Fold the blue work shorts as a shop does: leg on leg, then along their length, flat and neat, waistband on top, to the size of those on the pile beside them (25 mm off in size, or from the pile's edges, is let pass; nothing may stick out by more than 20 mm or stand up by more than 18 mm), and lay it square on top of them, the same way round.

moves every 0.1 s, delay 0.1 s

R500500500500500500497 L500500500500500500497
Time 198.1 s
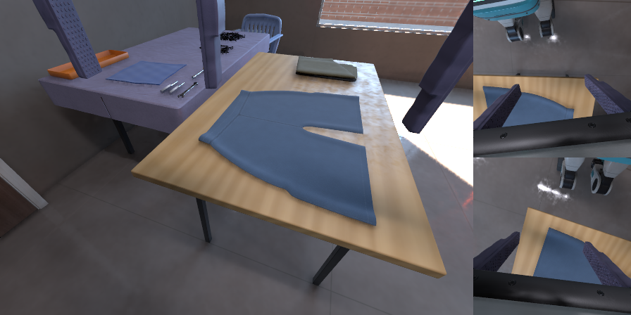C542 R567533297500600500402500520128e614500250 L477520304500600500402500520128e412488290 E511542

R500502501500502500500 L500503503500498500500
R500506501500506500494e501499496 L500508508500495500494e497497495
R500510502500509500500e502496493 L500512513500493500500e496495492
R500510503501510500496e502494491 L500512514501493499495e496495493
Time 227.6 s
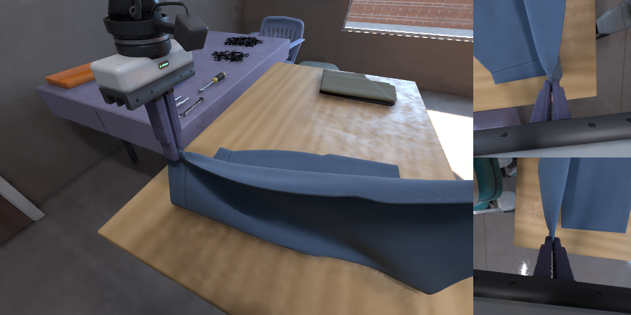C542 R570535275501600501544499590004e621494225 L471562321500600500456500410005e403493290 E511542

R500500491e501500492 L500500492 B508500502
R499500491 L499500493500501500500 B508500502
R500500493 L500500495 B507500501
R500500494 L500499496 B505500501
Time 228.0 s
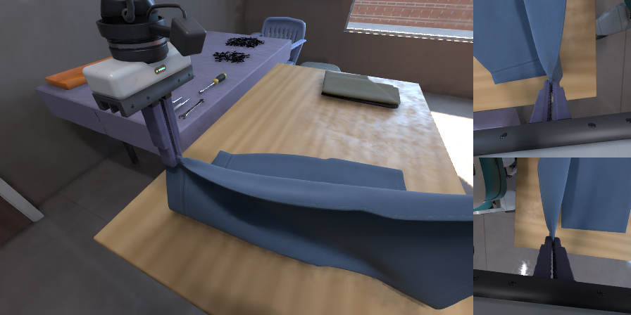C542 R570535271501600501545498590004e621494222 L471562317501600500455501410005e401493289 E511542

R500499495 L500499496 B504500501
R499499496500501500500 L500500496 B503500501
R500500498 B502500501
hold
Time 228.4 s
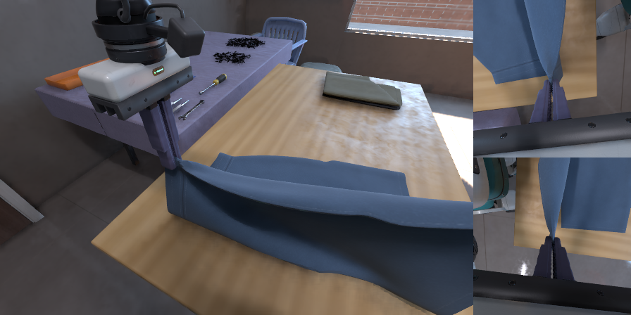C542 R570535268501600501545498589004e622495221 L471562315501600500455501411005e401493288 E511542

R500500499 L501499500
R500500499
L500500500
hold
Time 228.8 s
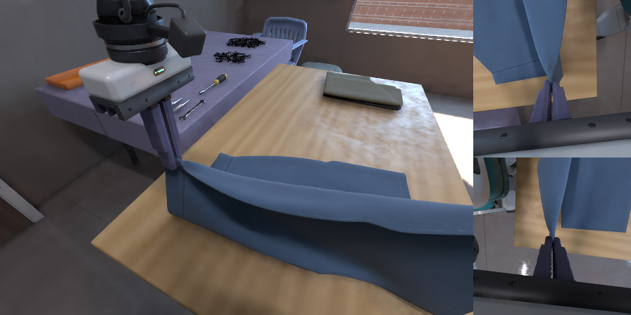C542 R570535268501600501545499589004e622495221 L472562315501600500455500411005e401493288 E511542

hold
L500500500
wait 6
R503501507498500501500 L502500504498500501500
R506502514496500502500 L504501508495500502500
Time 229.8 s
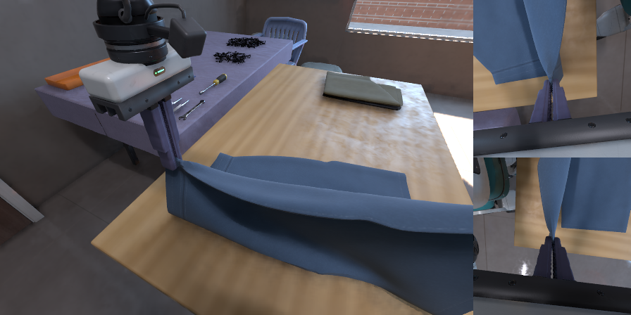C542 R570535268501600501545499589004e622495221 L472562315501600500455500411005e401493288 E511542

R508504518494500503500 L505502510494500503500
R509505520494500503500 L505502511494500504500
R510506521494500503500 L506502512493500504500
R511508523493500503500 L507504513492501504500
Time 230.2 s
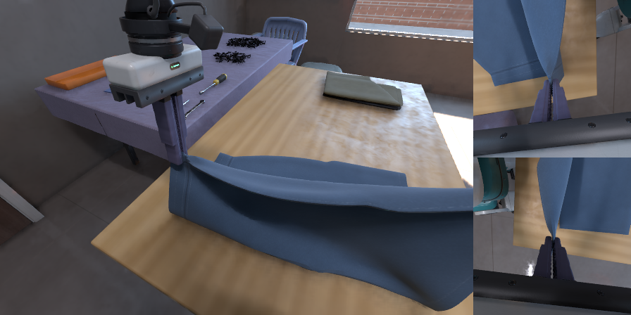C542 R573537274497600494545507589004e622496227 L473562319497600493455493411005e408493293 E511542

R511510525493500503500e495500519 L507505514492501505500
R511511526493500504500e494501520 L507505514491500505500
R512512526492500504500e493503524 L507506515491500505500
R513514527492500504500e492505527 L507508515491500505500
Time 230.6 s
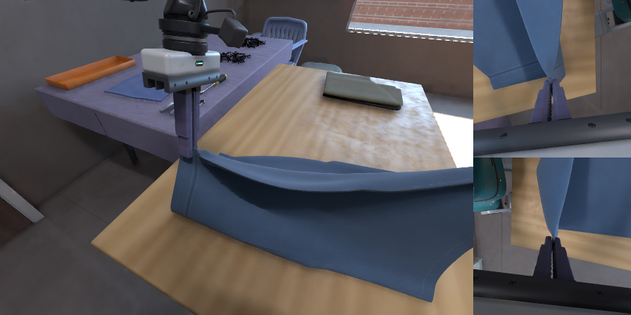C542 R577540285492598483545519588004e619497236 L476564325490598480456478413005e420496300 E511542

R513516528492500504500e491507529 L507509515490500505500
R513518528491500504500e488509531 L507509515490500506500
R512519528491501504500e485510533 L507510514490501506500
R512519528492501504500e481507533 L507511514490501505500
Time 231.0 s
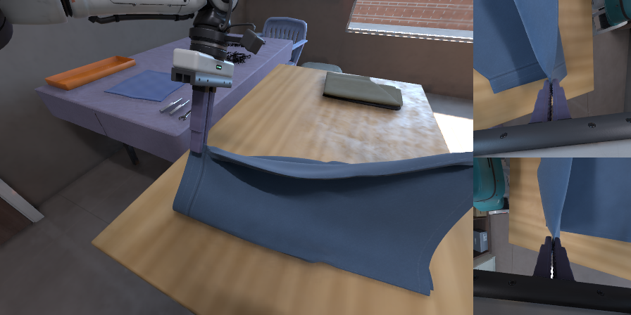C542 R584548298484593468542536583004e615500249 L480568332482591464459459418004e436503307 E511542

R513521528496500502500e481506529 L507511514494500503500
R513524528 L507513513e526514502
R512527527502500499500 L506515513e522511500
R512529527 L506516513e522513500
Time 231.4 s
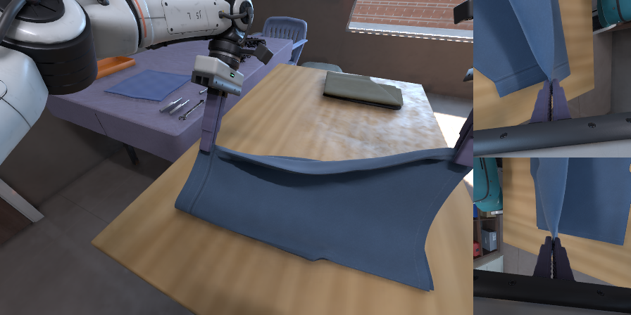C542 R590557311480590461541544580004e607504262 L483573338478586455461449423004e451513310 E511542

R512531525502500498500 L506517512e522516499
R510531523 L505517511e522516498
R509528520502500499500 L504516508501500500500e516515499
R507527517503500499500 L504515507502500500500e507514500
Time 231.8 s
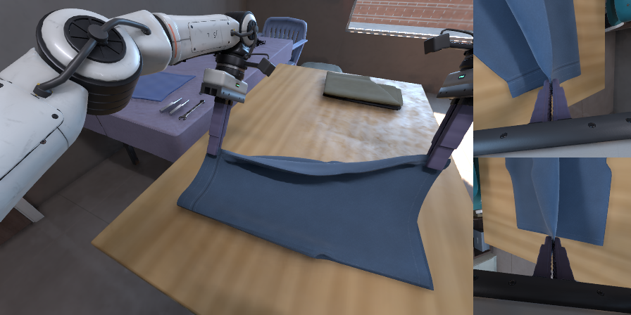C542 R594569320481591462542542580004e601513272 L486580343478586455461450423004e461520310 E511542

R506525515503500498500 L503513506503501499500
R506523513503499498500 L502512505503500498500
R505521511503500498500 L502511505503500498500
R504520509503500498500 L502510504503500499500
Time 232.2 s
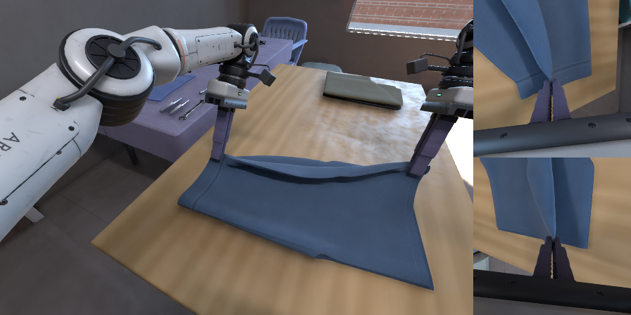C542 R597581328482592465542539582004e598520277 L487586346478588458460453422004e462523310 E511542

R503518507503500499500 L501509503503500499500e491500503
R503515505502500499500 L501507502502500499500
R502508503 L501504501501500499500
hold
